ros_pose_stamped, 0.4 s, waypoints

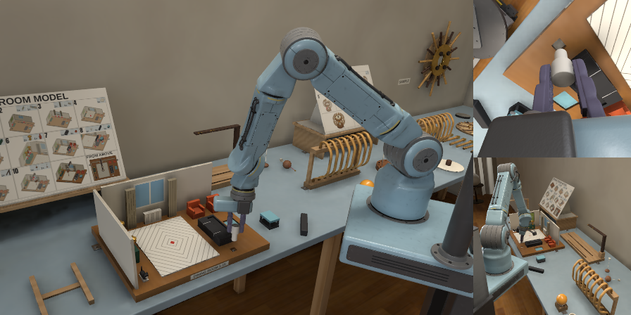R 463 173 71, -3 17 -99, 90 44 4, 22. Base. Camera 176 1079 702, 30 -87 -40, -93 -35 7
pose: {position: {x: 0.4631, y: 0.1735, z: 0.0705}, orientation: {x: -0.527, y: -0.845, z: -0.062, w: 0.058}}
gripper: {position: 0.0220}
base: {forward: 0.0000, left: 0.0000, turn_left: 0.000}

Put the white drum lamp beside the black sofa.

pose: {position: {x: 0.4632, y: 0.1744, z: 0.0451}, orientation: {x: -0.528, y: -0.845, z: -0.063, w: 0.057}}
gripper: {position: 0.0000}
